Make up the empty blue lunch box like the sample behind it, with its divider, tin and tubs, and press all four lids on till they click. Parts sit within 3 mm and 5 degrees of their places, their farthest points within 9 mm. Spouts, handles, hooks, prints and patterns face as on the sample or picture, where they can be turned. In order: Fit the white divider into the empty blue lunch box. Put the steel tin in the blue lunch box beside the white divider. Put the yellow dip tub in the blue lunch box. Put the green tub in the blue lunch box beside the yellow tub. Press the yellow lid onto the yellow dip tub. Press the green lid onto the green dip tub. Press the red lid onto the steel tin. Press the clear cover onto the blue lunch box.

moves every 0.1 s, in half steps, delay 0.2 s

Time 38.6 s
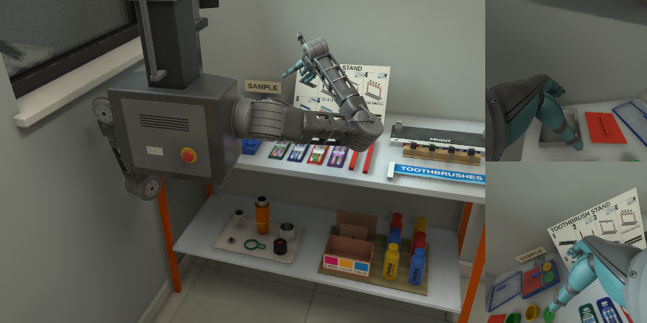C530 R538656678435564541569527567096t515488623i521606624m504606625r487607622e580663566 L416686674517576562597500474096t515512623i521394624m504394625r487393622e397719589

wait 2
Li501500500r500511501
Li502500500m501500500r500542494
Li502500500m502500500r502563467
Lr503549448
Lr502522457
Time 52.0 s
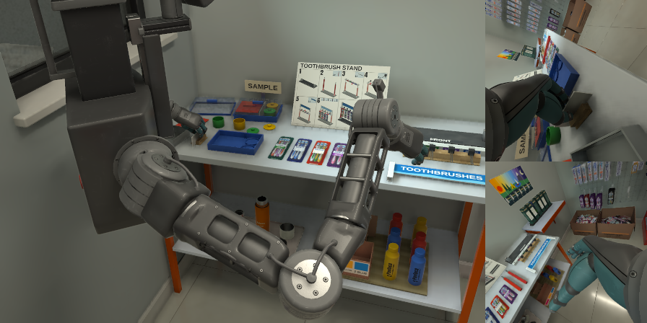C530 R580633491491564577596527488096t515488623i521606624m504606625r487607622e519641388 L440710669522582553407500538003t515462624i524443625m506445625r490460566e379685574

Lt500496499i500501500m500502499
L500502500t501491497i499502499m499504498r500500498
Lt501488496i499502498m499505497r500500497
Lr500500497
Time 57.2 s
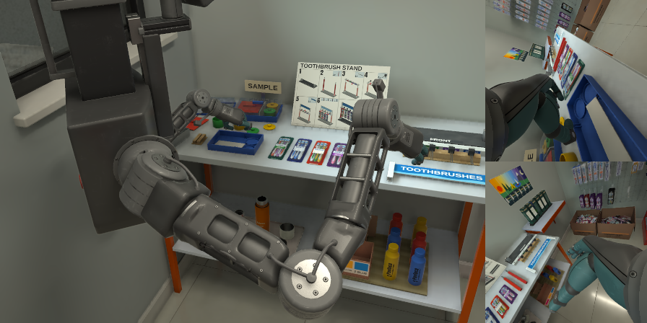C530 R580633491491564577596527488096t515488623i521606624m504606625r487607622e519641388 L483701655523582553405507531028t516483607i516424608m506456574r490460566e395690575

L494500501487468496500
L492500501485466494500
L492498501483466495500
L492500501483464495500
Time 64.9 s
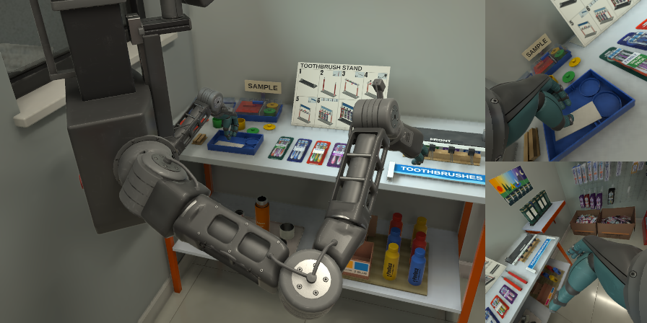C530 R580633491491564577596527488096t515488623i521606624m504606625r487607622e519641388 L473707656499600499459499409017t516468623i523436624m506435624r490458557e408693570

Lt500496500i500506500m500505500
Lt500495500i500506500m500505500
Lt500496500i500506500m500505500
Lt500496500i500506500m500505500
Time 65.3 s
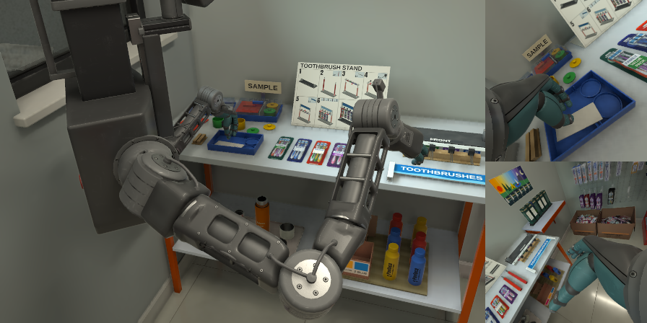C530 R580633491491564577596527488096t515488623i521606624m504606625r487607622e519641388 L473707656499600499459499409011t515467624i524441626m506440625r490460566e409693571

Lt500496500i500506500m500505500
Lt500496500i500505499m500505500
Lt500498500i500501500m500504499
Lt499510502i500485503m499508492
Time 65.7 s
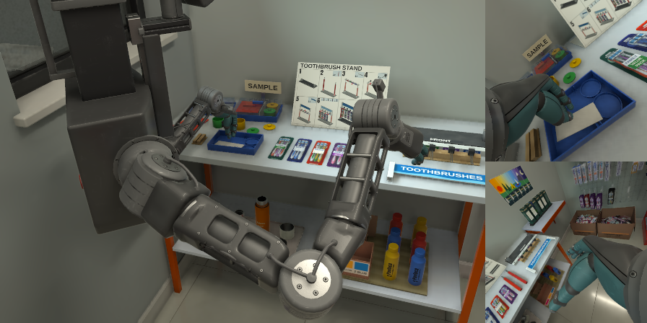C530 R580633491491564577596527488096t515488623i521606624m504606625r487607622e519641388 L473707656499600499459499409000t515462624i524448626m506446625r490460566e409693571

Lt499530503i498466503m498514475
Lt500542500i496457499m499510460
Lt501535498i492464496m501500461
Lt501525496i494477495m501496479
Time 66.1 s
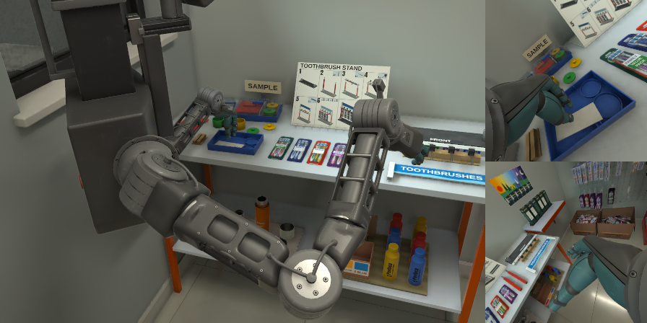C530 R580633491491564577596527488096t515488623i521606624m504606625r487607622e519641388 L473707656499600499459499409022t514480628i523425629m505461606r490460566e409693571

Li495490497m501497493
Lm500498497
hold
L500498502504500497500
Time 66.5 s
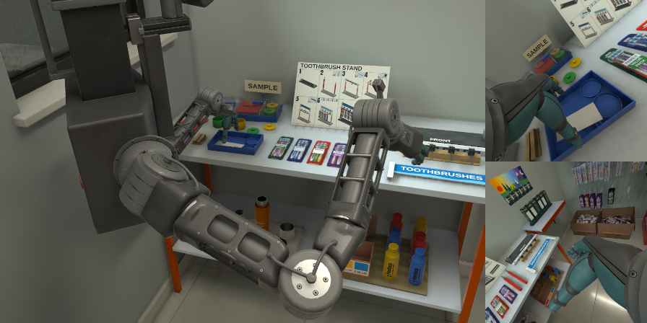C530 R580633491491564577596527488096t515488623i521606624m504606625r487607622e519641388 L473707656499600499459499409069t515510624i516395624m506458577r490460566e409693571

L499496504511500494500
L499494508521498490500
L498492511528498487500
L498492512530498487500e468508469
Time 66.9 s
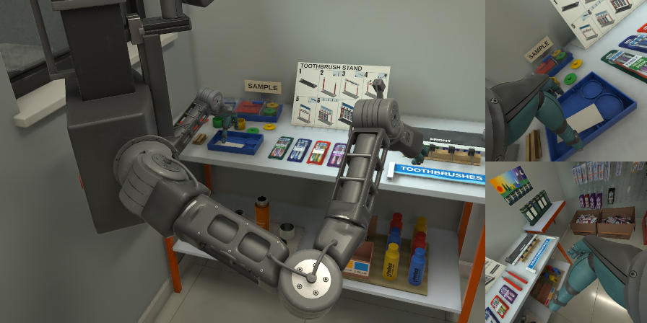C530 R580633491491564577596527488096t515488623i521606624m504606625r487607622e519641388 L473706657502600505459505409072t515512623i515395624m506456574r490460566e407693568

L498500511525498490500e457502483
L501510506517498493500e460498492
L501520504
L502528500
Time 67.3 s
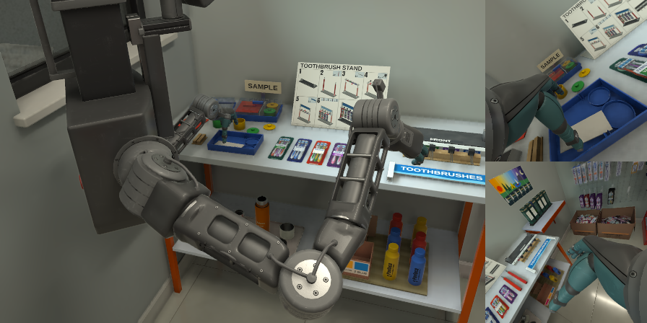C530 R580633491491564576596527488096t515488623i521606624m504606625r487607622e519641388 L473705660509597522461524411072t515512623i515395624m506456574r490460566e402694564

L500528500
L501522504
L504510512
L509502515
